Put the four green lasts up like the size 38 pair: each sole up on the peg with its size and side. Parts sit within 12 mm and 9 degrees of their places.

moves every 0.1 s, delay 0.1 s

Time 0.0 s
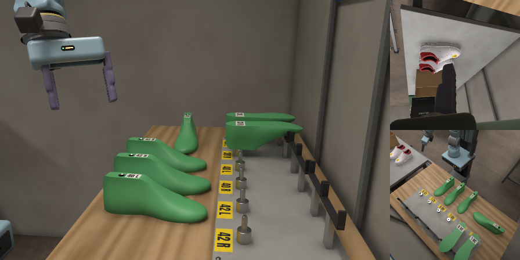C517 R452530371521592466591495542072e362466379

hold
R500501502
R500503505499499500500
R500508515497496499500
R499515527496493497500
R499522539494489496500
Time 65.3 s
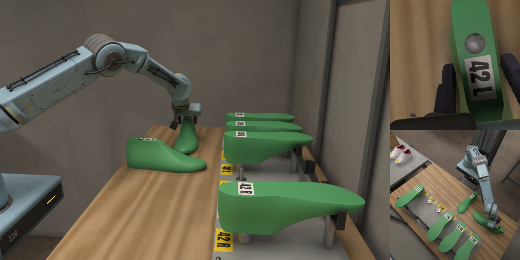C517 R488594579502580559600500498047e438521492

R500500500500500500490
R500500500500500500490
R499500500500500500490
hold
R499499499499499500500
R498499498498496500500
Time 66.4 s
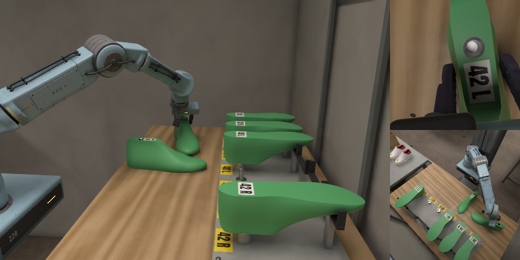C517 R483594575489588547597501522046e438522493

R484497482485477493500
R484496482485476492500
R484494480485476491500
R482494479486476489500
R482495477487476488500
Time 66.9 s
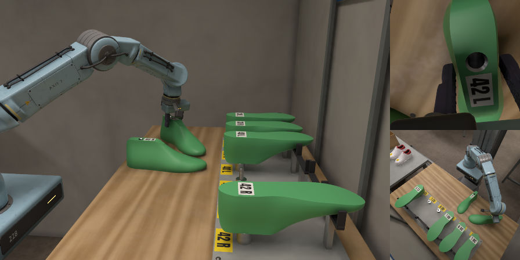C517 R475594565487598515579501561046e433518497

R482496476489476488500
R484497475491476487500
R486497474493475486500
R486497476494476487500
R488497480495480489500e478477495
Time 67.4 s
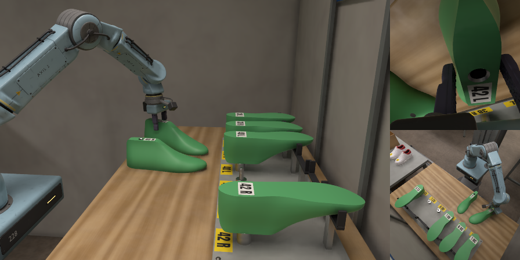C517 R466593551509600496543500590046e422504496

R492498484497485492500
R495498490498491495500
R498498495499496497500
hold
hold
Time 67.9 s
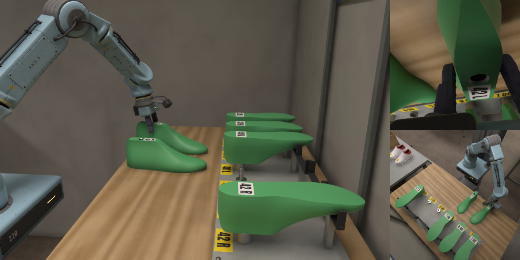C517 R463593545521598494524501597045e414496494

R499498500
hold
R499500500500500500527
R500500500
hold
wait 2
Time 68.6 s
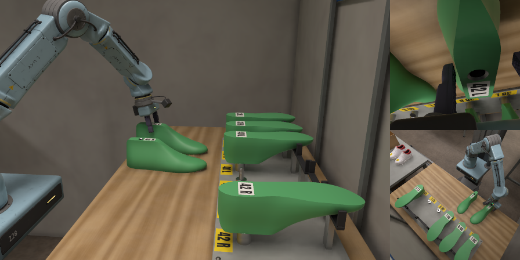C517 R463593545521598494524501597067e414496494

hold
R499499500500500499500
R498497500500500497500
R495494500499500493500
R491490499496501486500
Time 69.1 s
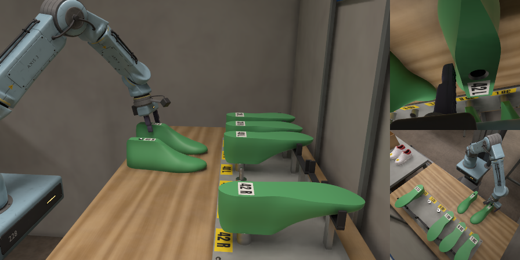C517 R462592545524597494524500597072e413495494

R488489498494501479500
R489493499493501476500
R492498499493500475500
R494502499493500474500
R494504499493500474500
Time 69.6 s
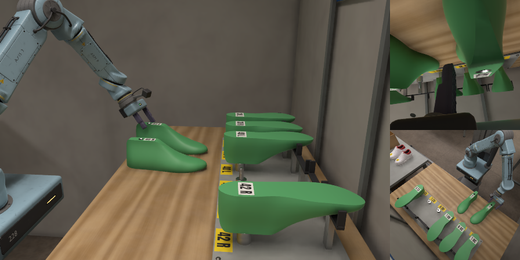C517 R457589545559579484526501597072e393492504

R494505500493500474500
R495508500494499476500
R497514500495499481500
R498521499497500488500
R499526499498500494500
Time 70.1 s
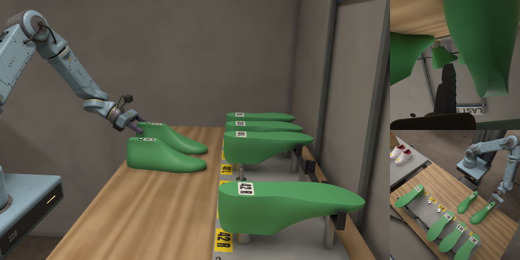C517 R455594545585547477525500597072e374504521

R502527499
R505521499
R506513498
R507508498e501508505
R507505498e501506503
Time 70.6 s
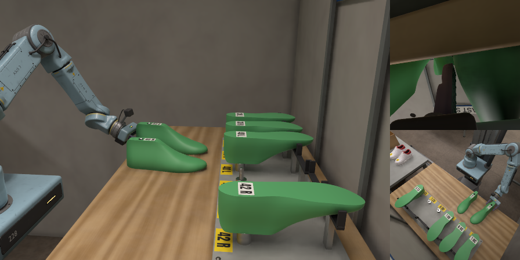C517 R456605544587544477526500597072e374515528

R504503499
R503502499
hold
R502501499
hold
hold
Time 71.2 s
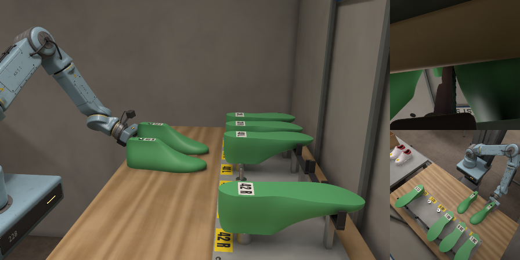C517 R458606544587544477525500597072e374517529

R501501499500501500460
R501501499500501500460
R501501499500500500460
R501501499499500500490
R500501500499500501490
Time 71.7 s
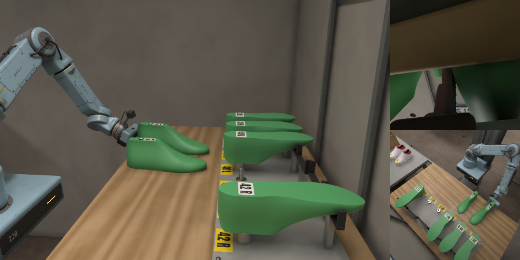C517 R458606543587544477525500597067e374517529

R500501500499500501490
R501500499
R501498499500500502500
R502493500500500503500
R504484500501501506500
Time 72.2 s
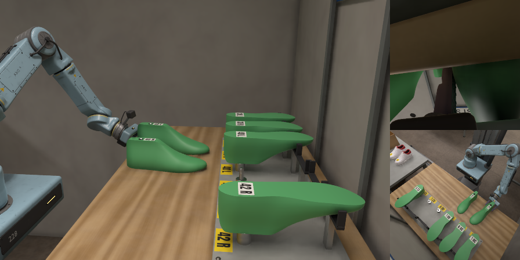C517 R458606543587544478525500597067e375516529

R506476500503501509500
R508468500504501512500
R509464500504501514500
R511460498505501516500
R512458498506501518500
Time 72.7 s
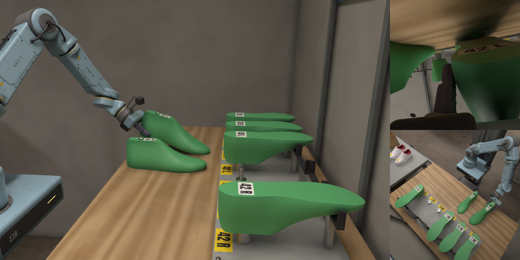C517 R461593543575562479526502597066e384501516

R514455497507501519500
R515455497507501520500
R514458497506501520500
R514462497506501519500
R513466498506500517500
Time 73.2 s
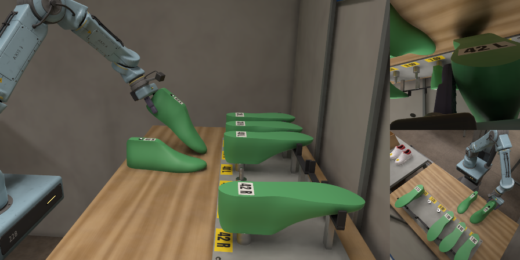C517 R468572541547587486526502596066e399488493

R513469498506500515500
R510473498505500513500
R509477498504500511500
R507483499503500509500
R505488499502501507500
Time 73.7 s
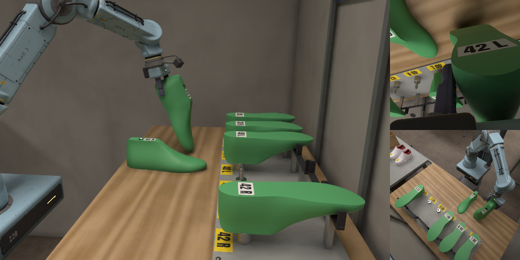C517 R475558540521598494526501597066e410488485

R503490499502501505500
R503490499503500504500
R504489499503500504500
R504488499502500504500
R503485498502500504500
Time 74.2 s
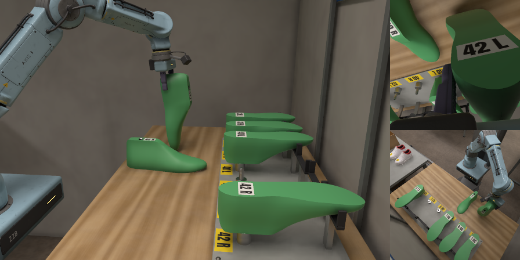C517 R477553539509600497526501596066e415491484

R504480494502500503500
R504470488501500502500
R502460485501500501500
R502454482
R503453481502501500500
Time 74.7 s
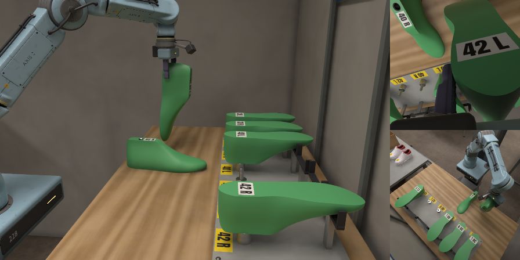C517 R478541535501600498526502597066e417491482

R503457482
R502464485501500500500
R501475491501500500500
R501486496
hold
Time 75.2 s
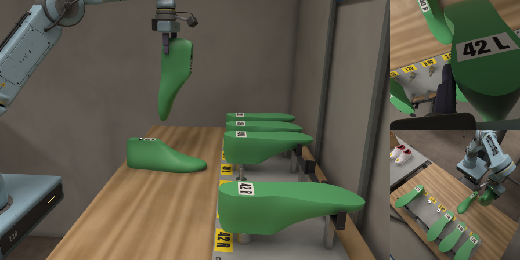C517 R479522526500600499526501596066e417489478

hold
R499497500
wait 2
R500497499502502499500
R499497497502507499500
R498497492501516499500
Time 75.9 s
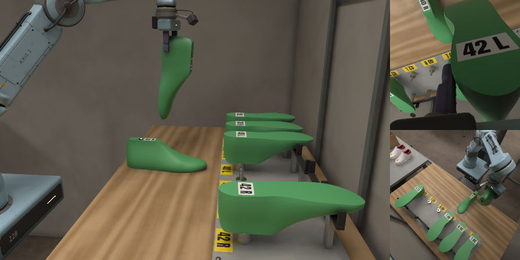C517 R480521526500600500528500596066e417489478

R498497488501526500500
R499497486502536499500
R499497484502543498500
R499498484501546498500
R501498486501546498500
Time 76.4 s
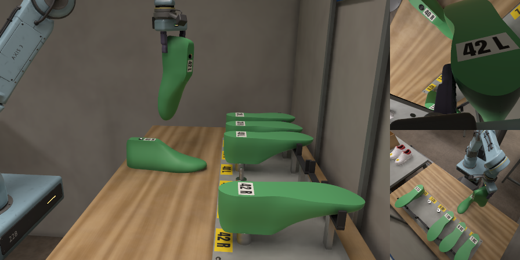C517 R479521520501600502573498568066e412484474

R504498487500547498500e492496503
R506497486500546498500e496498506
R511497483500546501500e503502503
R515496477502545504500
R520495468507544505500
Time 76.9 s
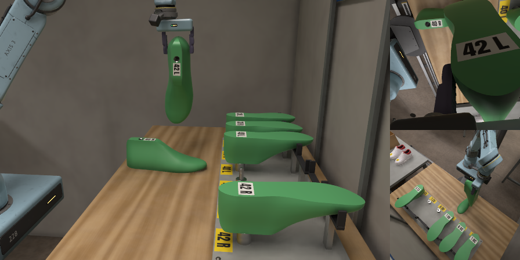C517 R482521512502600501599498487066e409483474

R523494460513542505500
R526494451517541502500
R528495448518539497500
R527495447516535490500
R527495446513533486500
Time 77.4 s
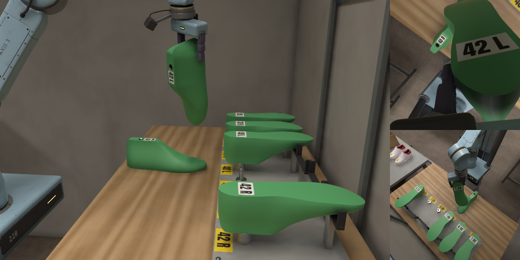C517 R495520490505596527561518423066e412481462

R527497444507532483500
R528499441501531480500
R528501440495530481500e490496502
R530502442490528484500e502502510
R535503451489523486500e514508512
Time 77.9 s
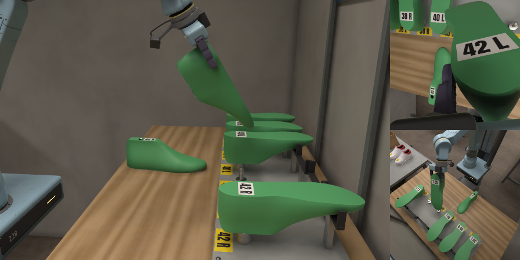C517 R511521459551584520513516402066e403475455

R539504462490517485500e522512512
R543506475492510483500e526515509
R548507486493505480500e529516505
R550508493494502479500e530517500
R550508496495501478500
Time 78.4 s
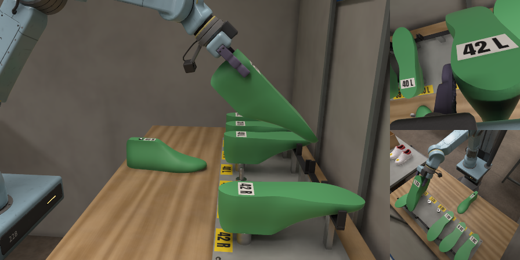C517 R533525440574566491486503401066e415482460

R544512497496500480500
R534517498496500484500
R520522500496500490500
R507527502497499495500
R494530502499499502500
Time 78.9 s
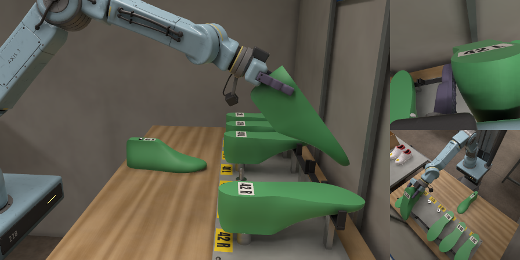C517 R554534438590542487485503401066e429491454

R486528503499499506500
R481524505500499509500
R478522504500499512500
R476523503501499517500
R476524503501500520500
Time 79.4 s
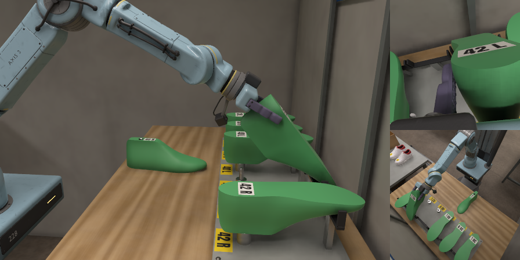C517 R547550439584553489486502401066e429491454

R477524503502500521500
R480524502502500520500
R484524501502500518500
R487525501501500516500
R490522501501500514500
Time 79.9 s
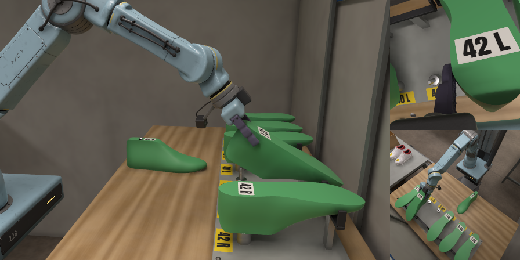C517 R536563440561579492486502401066e430493459

R492518501501500511500
R495512500501500508500
R498507500
R499503500
hold
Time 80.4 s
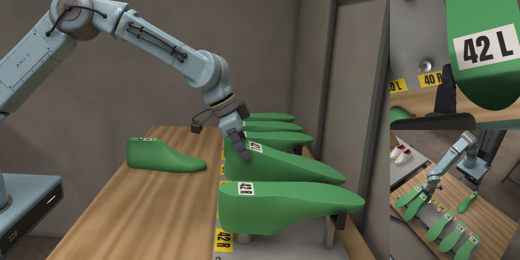C517 R532571440548587494485501401066e433496459

hold
hold
R499501500500499500500
R499503500500499498500
R498504500499500497500
R498504500499500497500
